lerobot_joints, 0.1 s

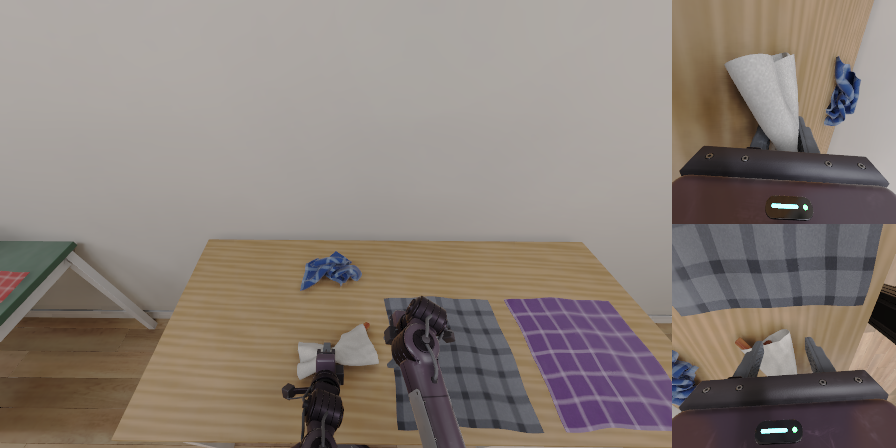R joints -14 -9 -7 106 37 -93 -122, 370 -146 918, 0 21 -98, -100 1 0, 59. L joints -7 13 -64 83 52 -30 -69, 385 25 851, 75 0 -66, 66 0 75, 31. Torso joints 921. Base. Head 0 45. Camera 135 0 1634, 71 0 -71, 0 -100 0
{"right_j1.pos": -13.6, "right_j2.pos": -9.0, "right_j3.pos": -7.2, "right_j4.pos": 106.1, "right_j5.pos": 36.8, "right_j6.pos": -92.9, "right_j7.pos": -121.5, "right_grip.pos": 54, "left_j1.pos": -6.7, "left_j2.pos": 12.6, "left_j3.pos": -63.8, "left_j4.pos": 83.5, "left_j5.pos": 52.1, "left_j6.pos": -29.7, "left_j7.pos": -69.0, "left_grip.pos": 28, "t1.pos": 920.9, "forward.pos": 0.0, "left.pos": 0.0, "turn_left.pos": 0.0, "pan.pos": -0.1, "tilt.pos": 45.0}

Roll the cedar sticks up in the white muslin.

{"right_j1.pos": -13.6, "right_j2.pos": -9.0, "right_j3.pos": -7.2, "right_j4.pos": 106.1, "right_j5.pos": 36.8, "right_j6.pos": -92.9, "right_j7.pos": -121.5, "right_grip.pos": 54, "left_j1.pos": -6.6, "left_j2.pos": 12.9, "left_j3.pos": -61.8, "left_j4.pos": 86.2, "left_j5.pos": 49.2, "left_j6.pos": -36.0, "left_j7.pos": -70.0, "left_grip.pos": 25, "t1.pos": 920.9, "forward.pos": -0.2, "left.pos": -0.2, "turn_left.pos": 0.0, "pan.pos": 0.0, "tilt.pos": 45.0}
